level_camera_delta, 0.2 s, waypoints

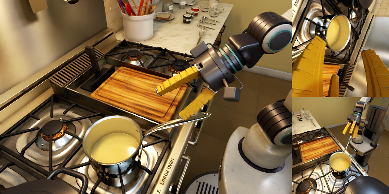R 55 320 349, -76 64 -8, -58 -73 -36, 76. Camera 554, -1 67 74, 100 1 0

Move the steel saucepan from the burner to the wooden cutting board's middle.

R499520500500500500499
